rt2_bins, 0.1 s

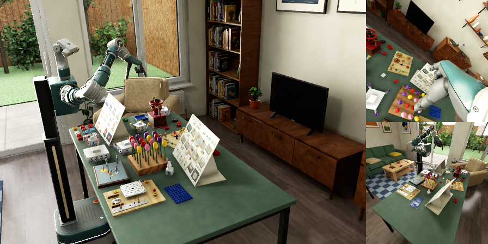R 439 -285 1303, 0 0 -100, 100 0 0, 72, tips 15 -12 123, 15 105 124, 6 44 75, -10 40 66, -22 39 59. Base. Camera -69 -2158 1787, 36 85 -38, 91 -41 -4

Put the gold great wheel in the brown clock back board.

0 128 128 128 128 128 128 64 128 128 128 128 128 128 128 128 128 128 128 128 128 128 128 143 136 127
